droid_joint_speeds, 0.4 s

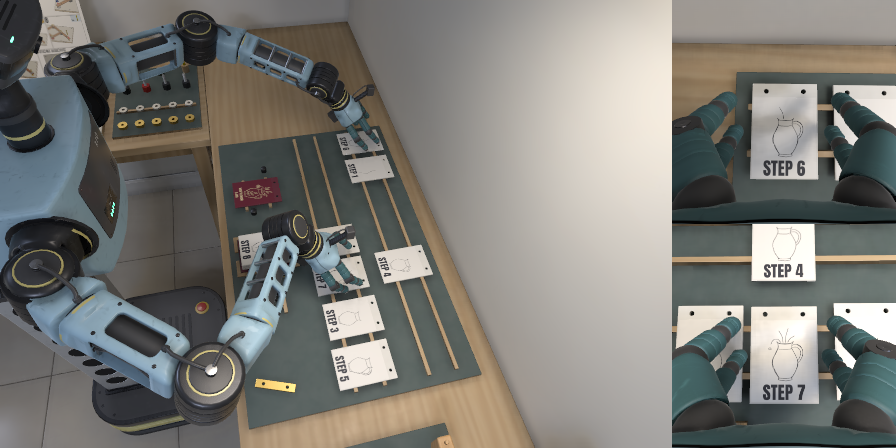R joints 78 46 -92 110 -136 70 -16, 557 -149 858, 58 0 -82, 0 -100 0, 78, tips 19 -47 131, 19 47 131, -19 48 131, -19 -47 131. L joints 90 34 -107 61 -102 44 -54, 718 264 861, 57 0 -82, -1 -100 0, 86, tips 19 51 132, 19 -51 131, -19 -51 132, -19 51 131. Torso joints 639. Base. Camera 384 -607 1711, 17 55 -82, 97 -23 5

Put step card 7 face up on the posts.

[-0.07, -0.02, -0.07, -0.07, -0.09, -0.10, 0.04, 0.30, 0.000, 0.000, 0.000, 0.000, 0.000, 0.000, 0.000, 0.000, 0.000, 0.000, 0.000, 0.000, 0.00, 0.00, 0.00, 0.00, 0.00, 0.00, 0.00, 0.23, 0.000, 0.000, 0.000, 0.000, 0.000, 0.000, 0.000, 0.000, 0.000, 0.000, 0.000, 0.000, 0.000, 0.000, 0.000, 0.000]
